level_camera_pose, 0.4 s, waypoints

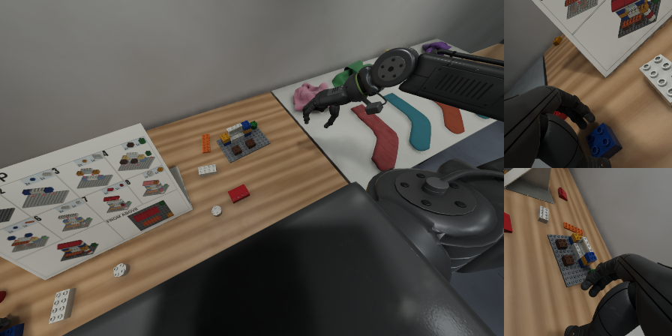R 196 366 376, 0 100 0, -91 0 40, 44, tips 13 10 104, 20 67 105, 5 67 105, -8 34 56, -18 33 50. L -576 525 -144, 0 100 0, 45 0 -90, 44, tips 12 -11 105, 20 -67 106, 5 -67 105, -8 -34 56, -18 -32 50. Base. Camera 559, 0 86 51, 100 0 0
R549592344500600500409500540044t500500500i500500500m500500500r500500500l500500500 L356631214500600500545500410044t500500500i500500500m500500500r500500500l500500500 B500500500

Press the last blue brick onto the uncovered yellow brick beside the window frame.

R549592344500600500409500541044i500501500m500501500 L356635214500600500544500410044 B499499500
